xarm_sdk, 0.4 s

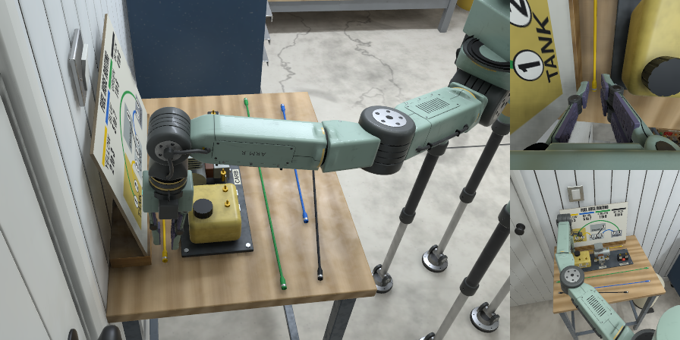R 934 -7 52, 8 -3 -100, -95 29 -9, 20. Base. Camera 1091 602 845, -34 -62 -70, -90 44 5
arm.set_servo_cartesian([933.7, -6.6, 51.9, -175.0, 0.0, -107.0])
arm.set_gripper_position(139)
base.move(0.0, 0.0, 0.0)

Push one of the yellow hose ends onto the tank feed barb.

arm.set_servo_cartesian([935.0, -5.5, 44.1, -175.2, -0.2, -108.4])
arm.set_gripper_position(111)
